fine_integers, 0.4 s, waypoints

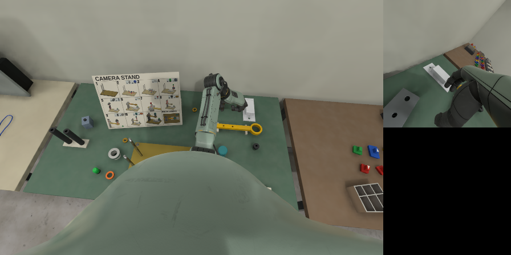R 645 -254 92, 0 0 -100, 4 -100 0, 73, tips 20 10 149, 31 102 150, 8 102 150, -13 49 80. Base. Camera 98 -3 882, 49 -3 -87, -6 -100 0
64488,-25403,9231,31366,568,75,7285,1961,1010,14880,3075,10219,14994,793,10189,14954,-1337,4856,7981,0,0,0

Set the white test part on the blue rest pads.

64389,-25586,9369,31389,567,80,7264,1968,989,14879,3072,10237,14994,789,10206,14957,-1336,4860,7930,6904,-461,-1440
